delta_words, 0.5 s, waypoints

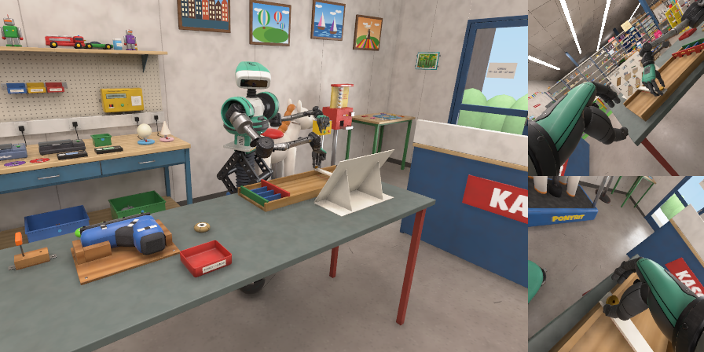R 346 621 2024, -1 100 -1, 51 1 86, 51, tips 15 12 125, 24 78 125, 6 78 125, -10 40 66, -22 39 60. L 425 452 2329, 9 82 -56, -14 57 81, 50, tips 15 -14 124, 24 -79 125, 6 -79 125, -10 -40 66, -21 -39 59. Base. Camera 697, 1 33 94, 100 -2 0

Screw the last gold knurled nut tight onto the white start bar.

R right 16 down 1 away 23 tipaway 0 close 7t500507499i500500500m500500500r500500499l500500500 L right 0t500499500i500500500r500500499l500500500 B500500500
